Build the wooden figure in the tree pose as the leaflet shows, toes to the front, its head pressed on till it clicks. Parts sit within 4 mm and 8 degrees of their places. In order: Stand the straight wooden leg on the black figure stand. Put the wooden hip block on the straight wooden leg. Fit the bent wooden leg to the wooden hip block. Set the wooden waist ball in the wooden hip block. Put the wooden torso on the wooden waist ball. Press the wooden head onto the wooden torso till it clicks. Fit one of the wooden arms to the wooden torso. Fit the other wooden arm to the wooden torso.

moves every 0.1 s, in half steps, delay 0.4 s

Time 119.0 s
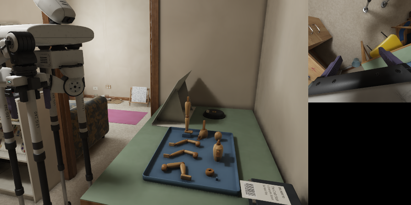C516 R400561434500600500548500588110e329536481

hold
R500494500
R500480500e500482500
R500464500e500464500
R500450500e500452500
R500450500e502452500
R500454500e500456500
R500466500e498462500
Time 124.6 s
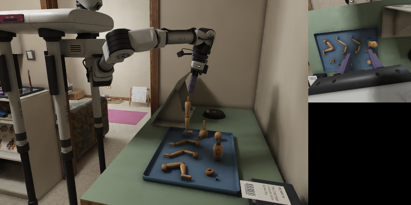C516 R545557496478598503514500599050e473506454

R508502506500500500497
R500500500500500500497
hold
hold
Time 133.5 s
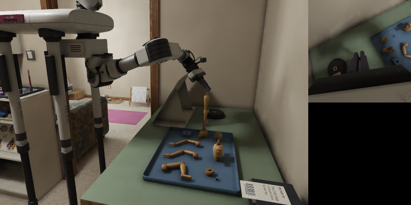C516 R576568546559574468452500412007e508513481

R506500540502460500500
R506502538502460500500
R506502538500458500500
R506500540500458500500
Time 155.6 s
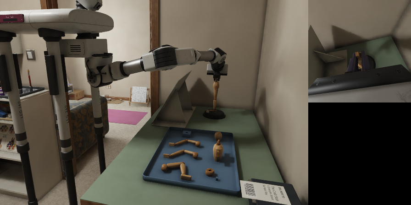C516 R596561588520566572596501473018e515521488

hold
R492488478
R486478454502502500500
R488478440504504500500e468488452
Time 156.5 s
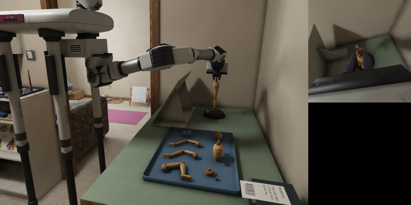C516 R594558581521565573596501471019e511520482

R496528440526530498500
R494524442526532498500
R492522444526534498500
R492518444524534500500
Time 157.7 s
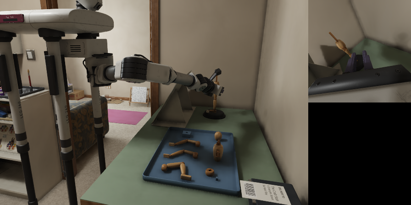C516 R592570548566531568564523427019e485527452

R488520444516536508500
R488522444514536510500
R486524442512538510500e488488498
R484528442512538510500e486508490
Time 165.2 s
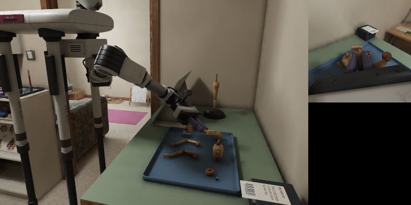C516 R553587455554535424428473436017e465519445

R534488556484462508500e496506498
R534488556484464506500
R532490556482464506500e504496502
R532492560482464504500e504512498
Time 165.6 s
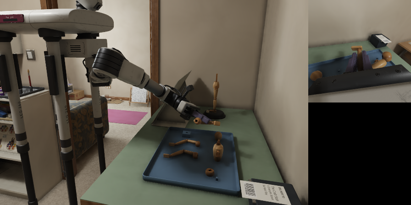C516 R560582466571530437448462423017e465520444

R530494560482464504500e504512498
R530496560482462504500
R528496562480462504500
R526498564480464504500e512498506
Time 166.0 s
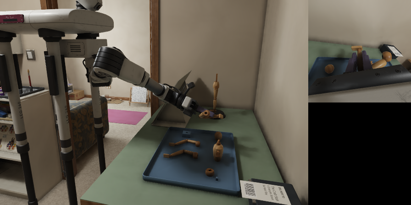C516 R567580477584527453471450418017e465520445

R526500564480464502500e508516498
R524502564480464502500e512512502
R522502566480464500500
R522502568480464500500
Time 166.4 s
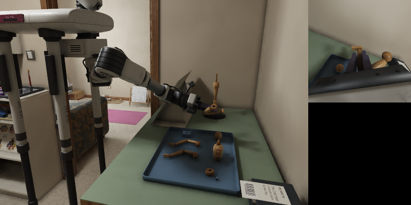C516 R573579490593525473494439421017e467520445

R522502568480464500500
R520502568480464498500
R520502568478466496500
R518504570478466496500
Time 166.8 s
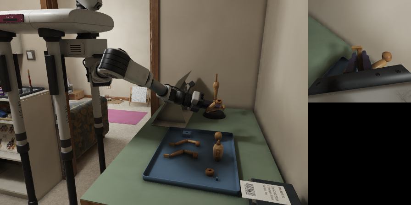C516 R578579503597524494513428432017e470521446

R518504570478466494500
R516502570480464494500
R516502570480464492500
R516502572480466490500
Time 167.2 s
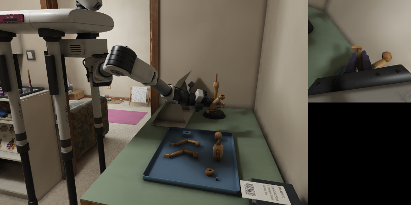C516 R582580517596523514527419448017e476519449

R516502572480466488500
R516500570480468488500
R516500570480468486500
R514500570480468484500
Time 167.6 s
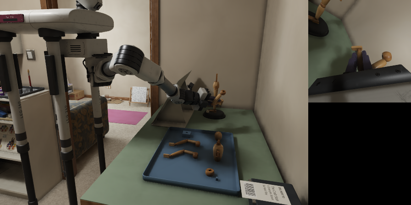C516 R586580532591523534534411469017e482520453

R514502568480468482500
R514504566482470482500
R514506564482470482500
R514506556484474482500
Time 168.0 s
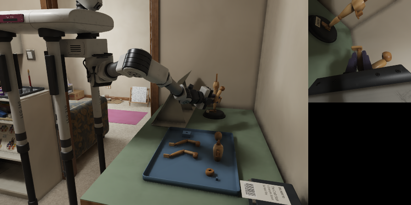C516 R589581546583521551530405490017e489523456

R510506542486480486500
R506506530490486490500
R502502516496492494500
hold
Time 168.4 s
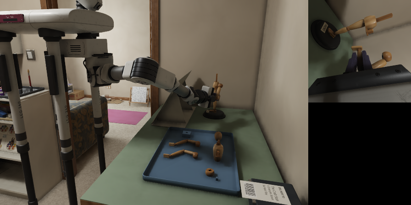C516 R592581560573519566518402508017e495532459

hold
hold
hold
R500502520498500498500
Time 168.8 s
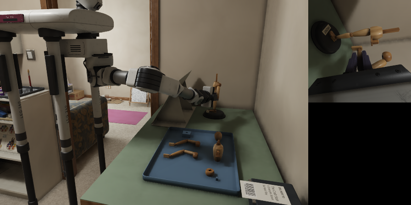C516 R594583567566519572509402517017e498540461

R500502542496498496500
R500502554494498494500
R502502546
R500500528498500496500
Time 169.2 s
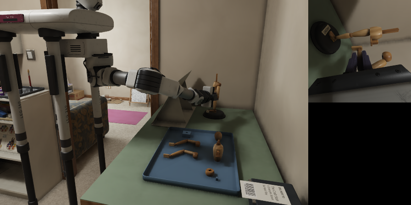C516 R594582567566518572509402517017e498540461

R500500510
hold
hold
hold
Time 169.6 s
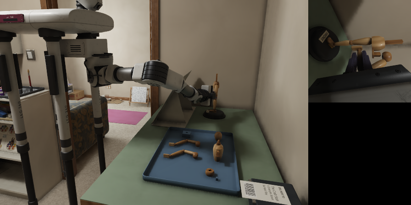C516 R594583577566518573505402520017e504534468

R500502500
R498504500498498500500
R498508502
R500508500
R500510500
R500510500
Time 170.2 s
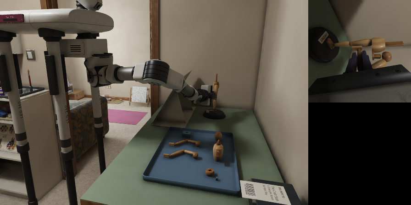C516 R594583577566518573504402520017e505533469

hold
hold
hold
R500510500
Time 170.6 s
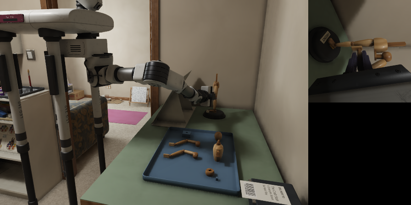C516 R594585577566518573504402521017e505535469

R500520500
R500518500
hold
hold
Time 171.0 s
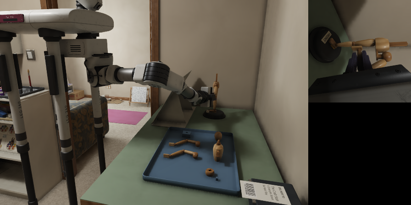C516 R593585577566518573504402521017e505535469

hold
R500500500500500502510
R500500500500500502509
R500500500500500500500
hold
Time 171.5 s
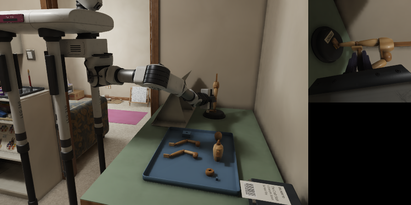C516 R593588577566518573504402521017e506538469

hold
hold
hold
hold
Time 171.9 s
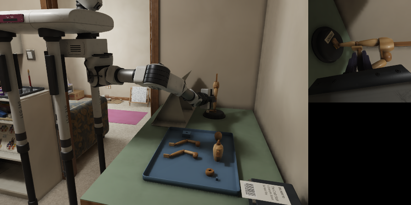C516 R593588577566519573505402521024e506537469

hold
hold
R484498486498498504500
R468496472498498510500
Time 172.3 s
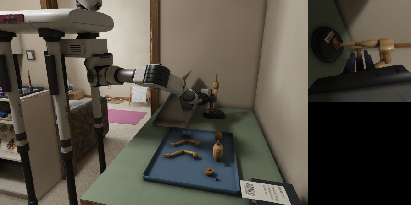C516 R593588577566519573505402521026e506537469

R460492462498496512500
R460494462498496514500
R464496460498498514500
R468498458502502514500
R480500454508508514500
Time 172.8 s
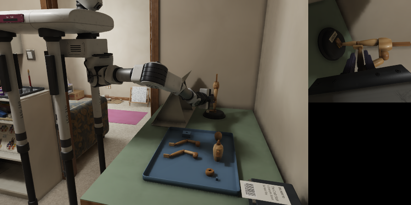C516 R589588574564522573509403522026e503535467

R490506450512514514500
R496508442516520516500e466506474
R494510434518524518500e458506468
R492512426520526518500e456504470
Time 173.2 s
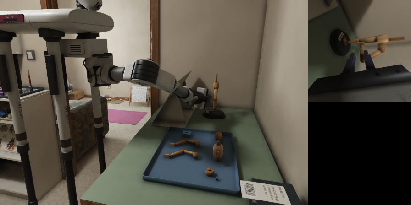C516 R582587565562528573518404522026e495532459

R492512426522528518503e456500472
R490512426522528518500e456500474
R490510426522528518504e454498474
R488510426522530516500e452498474
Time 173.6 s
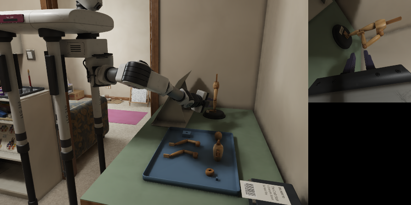C516 R581589553569528567532405507026e487533453

R486510426522530516505
R486510426522530516500
R484510428520530516500
R482510428520530516500
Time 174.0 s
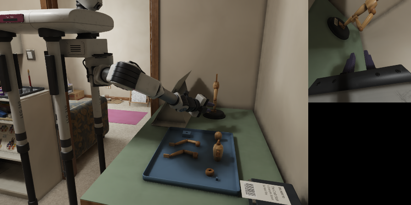C516 R579591537578527556542411485030e478533448

R482508428522530514503
R482506428522530514500
R480508428522530512500
R480506428520532512500
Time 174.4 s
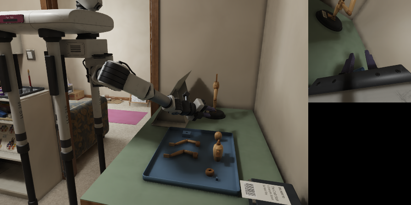C516 R576593522585529543546420463032e469532443

R478508428520532512504
R478506430520532512500
R476506430522532510500
R476506430522532510500
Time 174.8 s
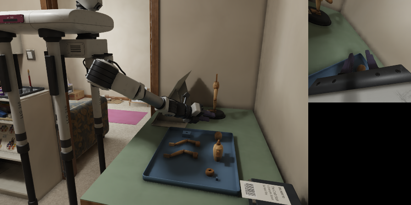C516 R572595507590532529543432441035e460530441

R474506428520534510504
R474506428520534508500
R472506430520534508500
R472506430520534506500e464498498
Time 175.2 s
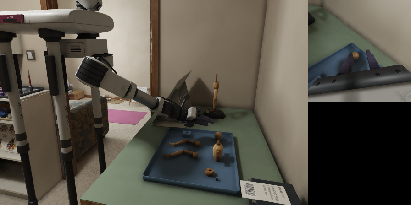C516 R567596493592536513532445423039e451528439

R472504430520534506503e464496498
R472506430520534506500e468498500
R472506430518534506500
R472508430518534504500
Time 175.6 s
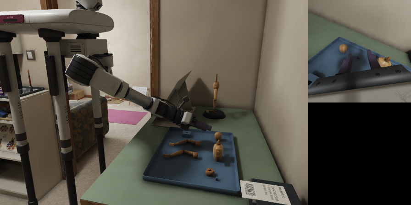C516 R562597478591541497515459410043e444526439

R472508430518534502500
R472512430520536502500
R474514430520536502500
R476518430520534502500
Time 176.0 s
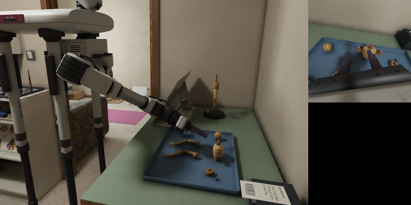C516 R556598464587546481494472404046e437525439

R476520430520534500500
R476524434520534500500
R478526440518532500500
R482524452514524502500
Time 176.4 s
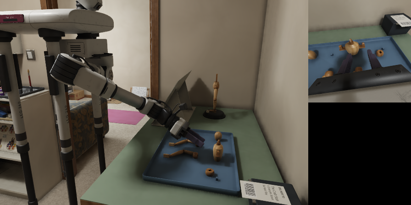C516 R550601450580551467470485406046e432525439

R486518466510518502500
R492510482506510500500
R496504494
hold
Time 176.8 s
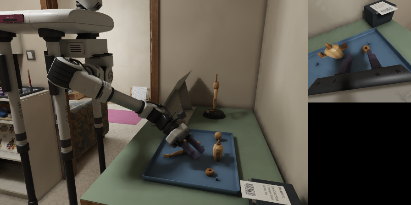C516 R546605437571556457450497414046e429528438

hold
hold
R516514488500498502500
R532530476
